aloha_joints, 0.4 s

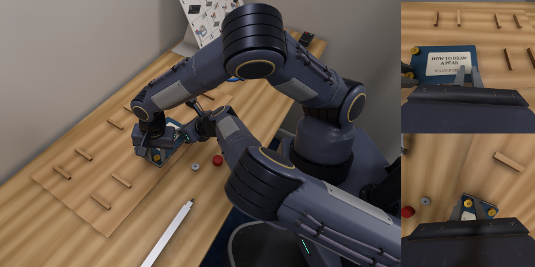R joints -25 58 -54 95 36 43 70, 493 -277 39, 0 0 -100, 96 -28 0, 27. L joints -35 88 36 75 60 -37 84, 402 -370 39, 43 -57 -70, -80 -60 0, 15. Torso joints 531. Base. Camera 487 206 731, -16 -61 -77, -98 20 4
[-0.617, 1.538, 0.622, 1.317, 1.043, -0.641, 1.461, 0.14, -0.439, 1.017, -0.948, 1.665, 0.627, 0.754, 1.217, 0.24, 0.531, 0.000, 0.000, 0.000]

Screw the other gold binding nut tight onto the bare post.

[-0.617, 1.545, 0.620, 1.313, 1.045, -0.639, 1.460, 0.14, -0.321, 0.912, -0.736, 1.665, 0.339, 0.680, 0.449, 0.24, 0.532, 0.000, 0.000, 0.000]
